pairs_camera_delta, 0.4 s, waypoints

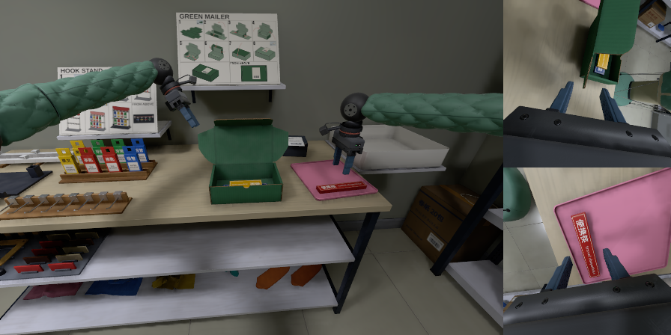R 321 -4 734, 0 87 49, -15 -49 86, 58. L -214 -165 765, 52 82 23, 7 23 -97, 50. Base. Head -5 29. Camera 458, 0 -87 -49

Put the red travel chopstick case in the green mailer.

R: position x=+20 y=+50 z=+28 rotation rx=-0.2 ry=-0.7 rz=-0.8 | L: position x=-1 y=+0 z=+1 | base forward=+0 left=+0 turn_left=+0.0
